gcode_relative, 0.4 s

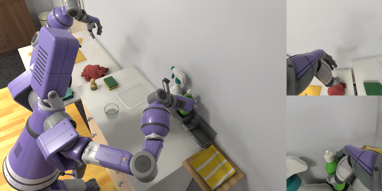R 632 -305 1173, 70 31 -64, 41 -91 0, 42, tips 16 14 125, 24 69 126, 6 72 125, -10 43 55. L 495 340 1270, 3 -8 -100, -94 -34 0, 32, tips 15 -23 124, 23 -70 126, 6 -70 125, -10 -40 66. Base. Camera 13 -694 1955, 43 52 -74, 78 -62 2

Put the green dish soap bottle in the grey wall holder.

T1 G91 G1 X-0.6 Y1.6 Z-10.2 A-1.1 B1.8 C0.0 S27.4
